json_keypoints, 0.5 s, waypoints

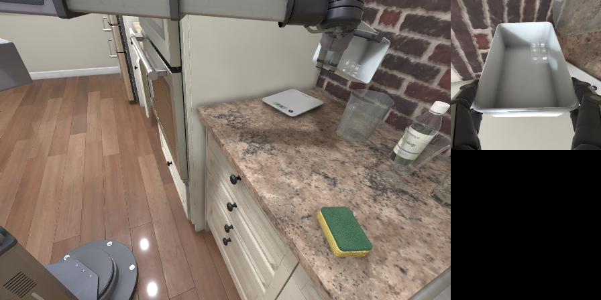R 652 -727 1191, 92 -3 -39, -39 9 -92, 126, tips 18 -72 146, 18 70 147, -18 71 147, -18 -72 146. Camera -81 -749 1313, 71 33 -63, 47 -88 7
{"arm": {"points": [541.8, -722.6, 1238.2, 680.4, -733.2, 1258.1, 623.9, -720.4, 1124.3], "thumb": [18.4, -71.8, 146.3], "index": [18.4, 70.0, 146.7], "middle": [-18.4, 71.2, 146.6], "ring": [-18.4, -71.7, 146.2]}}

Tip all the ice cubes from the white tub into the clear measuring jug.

{"arm": {"points": [535.2, -756.6, 1243.8, 670.1, -770.7, 1261.3, 625.6, -734.2, 1143.8], "thumb": [17.5, -52.6, 150.9], "index": [19.4, 37.3, 152.0], "middle": [-17.4, 44.4, 152.8], "ring": [-17.4, -38.8, 152.7]}}
